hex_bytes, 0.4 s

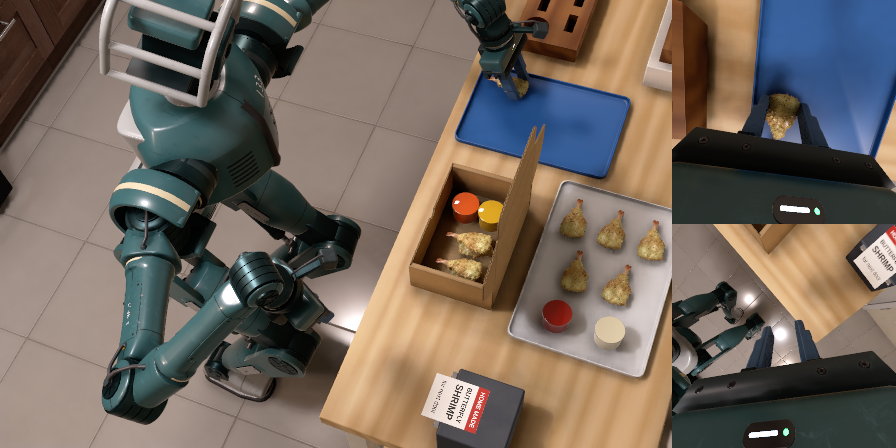R -175 1355 670, 29 93 23, 61 1 -79, 30. L 197 1543 1233, 32 93 -15, -45 1 -89, 41. Base. Camera 1563, -9 85 52, 99 11 0

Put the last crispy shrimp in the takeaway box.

800800800800800800B9483B7FD762800800800A64800800800
